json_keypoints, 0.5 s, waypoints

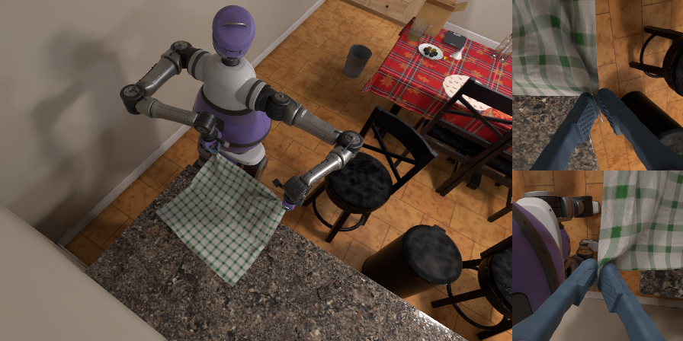R 284 100 136, -18 8 -98, 94 -26 -20, 3. L 326 511 135, -19 -1 -98, -98 -8 19, 3. Camera 927 593 1249, -50 -21 -84, -54 84 11
{"right": {"points": [306.0, 90.3, 253.1, 273.6, 102.8, 137.7, 294.8, 96.9, 133.3]}, "left": {"points": [349.6, 512.3, 252.8, 315.3, 510.5, 137.3, 337.5, 512.3, 132.9]}}

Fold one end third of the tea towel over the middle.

{"right": {"points": [353.1, 79.1, 261.7, 313.3, 89.5, 148.3, 338.0, 92.2, 142.7]}, "left": {"points": [398.6, 509.9, 261.5, 358.0, 512.7, 147.9, 380.7, 505.9, 142.3]}}
